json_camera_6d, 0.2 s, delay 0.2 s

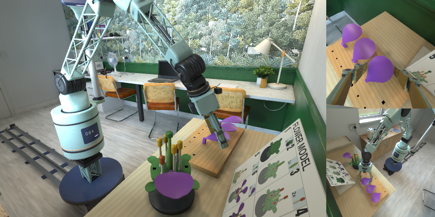R 247 126 748, 44 81 40, 11 39 -91, 105. Camera 493, -4 -93 -37
{"arm": {"position": [0.247, 0.126, 0.748], "rotation": [0.893, -0.442, -0.082, 0.110, 0.391, -0.914], "gripper": 0.105}}

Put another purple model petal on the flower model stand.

{"arm": {"position": [0.246, 0.126, 0.748], "rotation": [0.893, -0.443, -0.082, 0.109, 0.390, -0.914], "gripper": 0.065}}
